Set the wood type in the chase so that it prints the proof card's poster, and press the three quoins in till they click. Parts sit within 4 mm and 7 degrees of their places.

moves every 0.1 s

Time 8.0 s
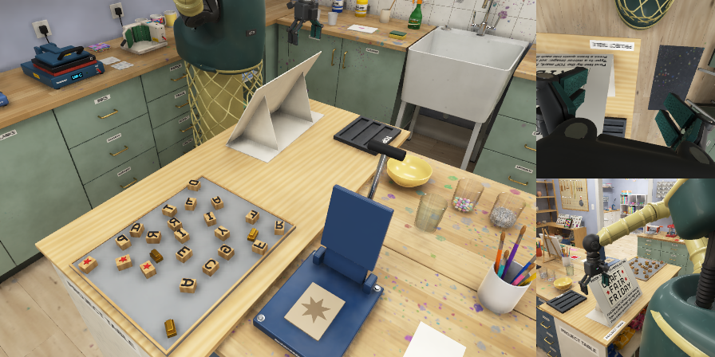C538 R540626631500600500579500562112e431530596

hold
R500498501
R500492501e500492500
R500483500e500483500
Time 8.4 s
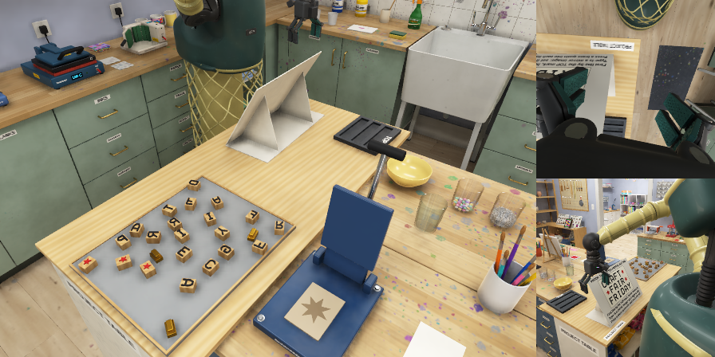C538 R540623631500600500579499562112e431529596

R500477500e500478500
R500474501e499477501
R501475501e499478501
R500479500e500480500
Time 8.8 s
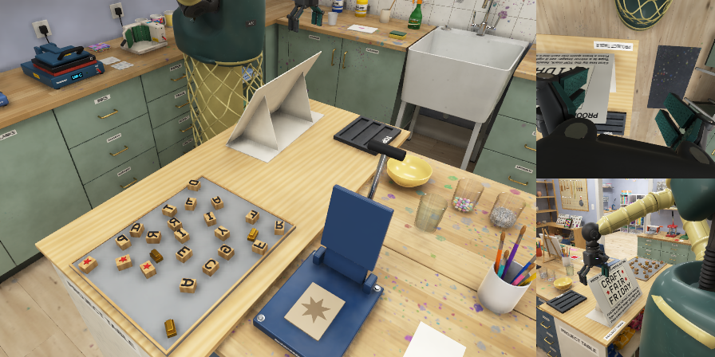C538 R540613632501600500579499562112e430519596

R500480500e500480500
R500480500e500480500
R500481500e501481500
R500482500e501481499
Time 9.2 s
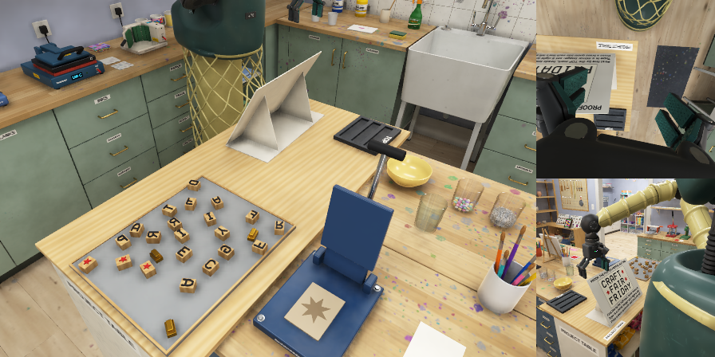C538 R540604631500600500579500562112e430510596

R501486500e502481499
R501492501e502488499
R500498501
hold
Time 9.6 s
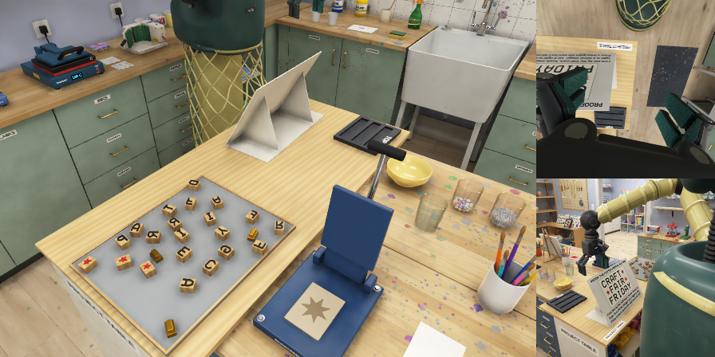C538 R540601631500600500579500562112e431505596

hold
hold
hold
B500500497
B501500492
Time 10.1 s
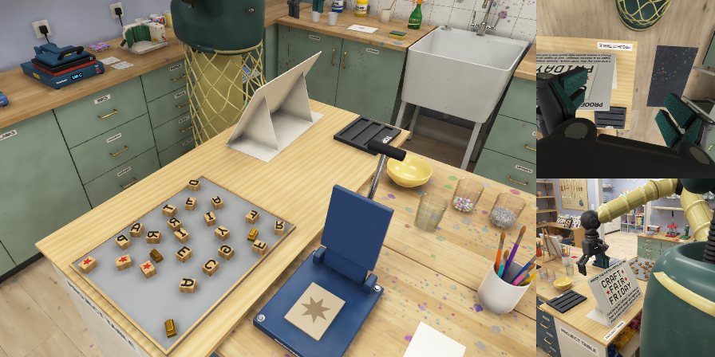C538 R540601631500600500579500562112e431505596

B502500485
B503500478
B503500471
R499500500 B504500464
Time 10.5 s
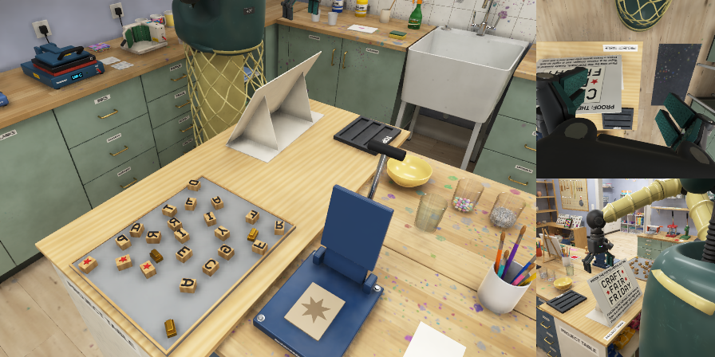C538 R534601626500600500582500557112e422505597

B505500458
B505500452
B506500446
B507500441
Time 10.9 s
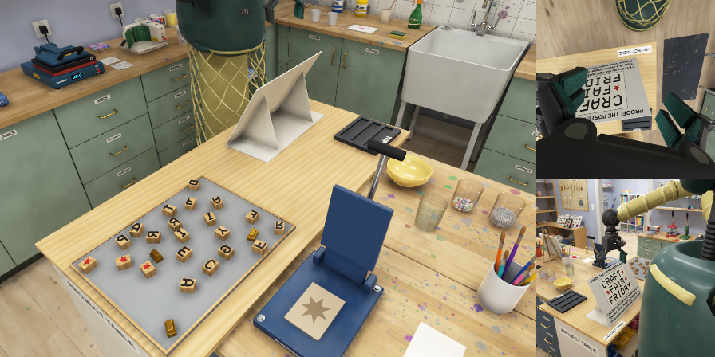C538 R516601613500600500590500544112e402505601

B507500437
R499500500 B508499432
R499499500 B508499428
B508499426
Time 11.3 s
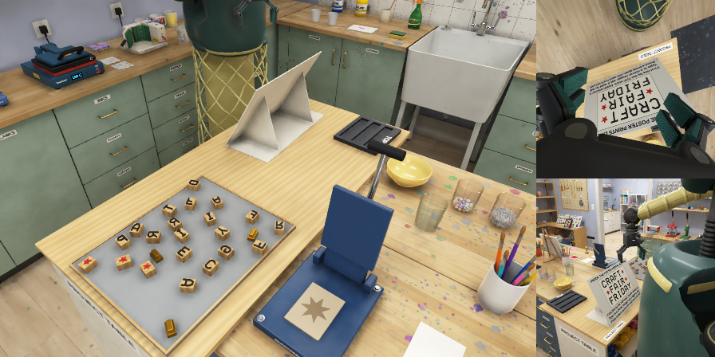C538 R489601599500600500597500524112e375505611

B509499423
B510499420
B510499418
B509499418
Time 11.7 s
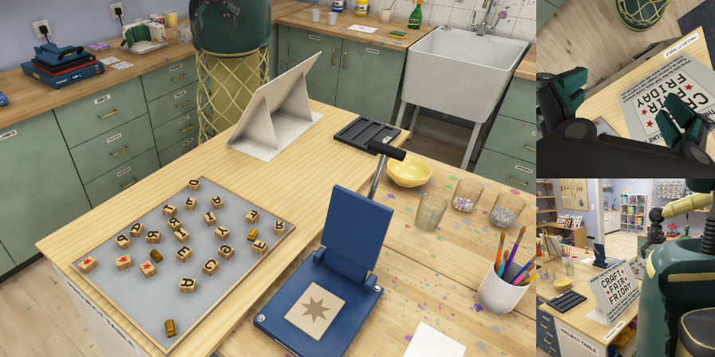C538 R454601591501600500600499500112e347505631

B509499417
B509499417
B509499418
B510499420
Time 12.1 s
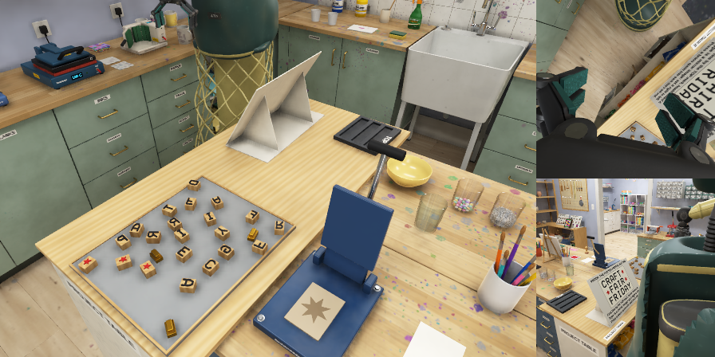C538 R418601592501600500597499475112e323505658

B509499421
B508499424
B508499427
B508499430
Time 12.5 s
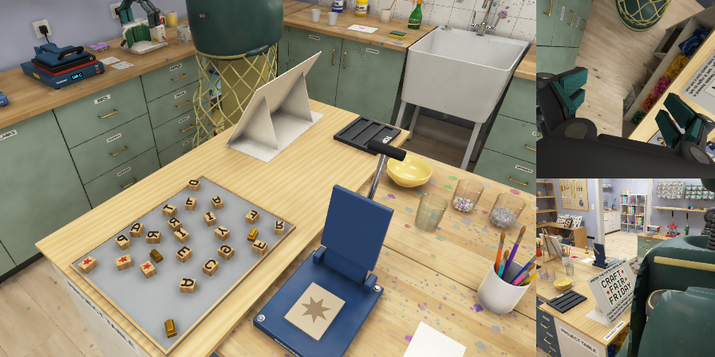C538 R389601600501600500589499455112e309505687

B508499434
B507499439
B506499444
B506499449
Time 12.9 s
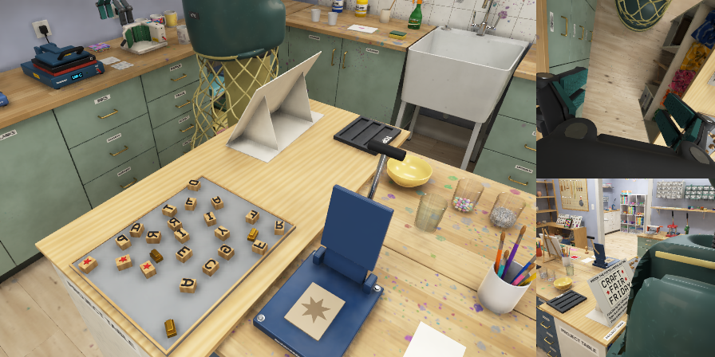C538 R360601614501600500578499437112e302505713

B505500455
R501500499 B504500461
B504500467
R501500499 B503500473
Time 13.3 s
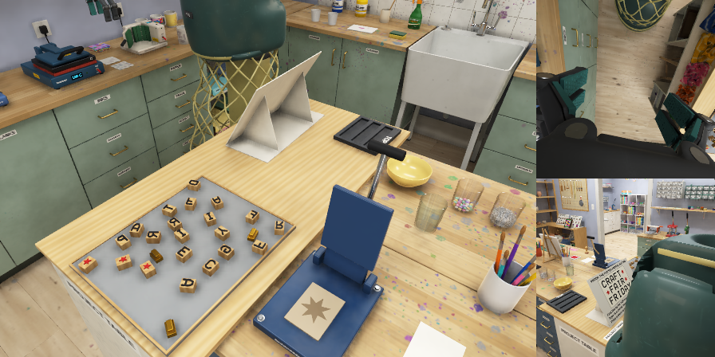C538 R346601625500600499569499428112e300505730

R501500499 B502500480
B501500487
R502500499
B503500502
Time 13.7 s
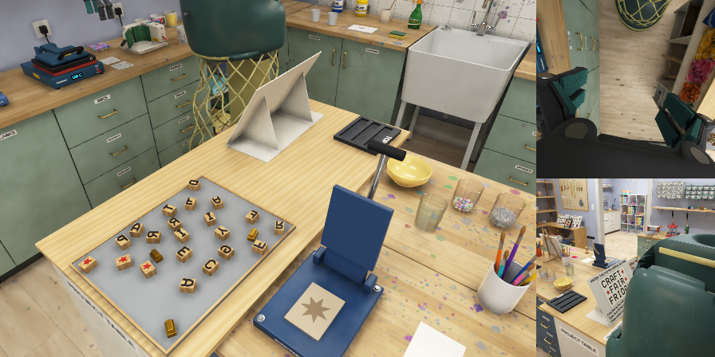C538 R342601629500600499566499425112e300505735

B510500510
B519500520
B527500531
R499501496 B535501540
